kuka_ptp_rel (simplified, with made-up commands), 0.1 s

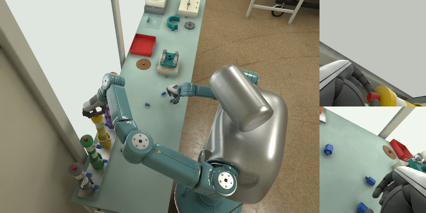R joints 7 28 -17 131 -7 -99 60, 411 -289 26, 0 0 -100, 80 -60 0, 14, tips 17 27 107, 17 67 108, 7 43 74. L joints 114 7 -97 60 68 -97 87, 644 113 290, -6 6 -100, -77 -64 1, 5, tips 17 -33 107, 18 -59 108, 7 -45 62. Torso joints 258. Base. Camera 194 563 1254, 18 -52 -83, -93 -36 3

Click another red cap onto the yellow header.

R: GRIP(13.7)
L: PTP_REL {A1 0.01, A2 0.04, A3 0.01, A4 0.08, A5 0.00, A6 -0.02, A7 0.04}
L: GRIP(6.2)
L: SET_thumb({thumb_x -0.4, thumb_y 1.0, thumb_z 0.0})
L: SET_index({index_x -0.5, index_y -1.1, index_z 0.0})
